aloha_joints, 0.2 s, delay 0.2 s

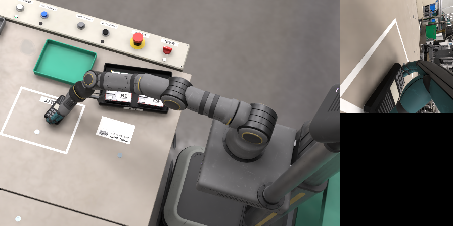R joints 6 85 0 37 60 36 -134, 717 21 13, 51 -15 -85, 29 96 0, 81, tips 12 -20 98, 17 97 99, 3 96 102. Torso joints 522. Camera 303 668 1708, 1 -41 -91, -96 -26 10
[0.103, 1.481, 0.004, 0.644, 1.042, 0.630, -2.331, 1.00, 0.012, -0.020, 0.098, 0.017, 0.097, 0.099, 0.003, 0.096, 0.102, 0.522]

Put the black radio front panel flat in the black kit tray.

[0.107, 1.314, 0.007, 0.807, 1.030, 0.632, -2.324, 1.00, 0.011, -0.009, 0.102, 0.018, 0.083, 0.105, 0.003, 0.089, 0.104, 0.522]
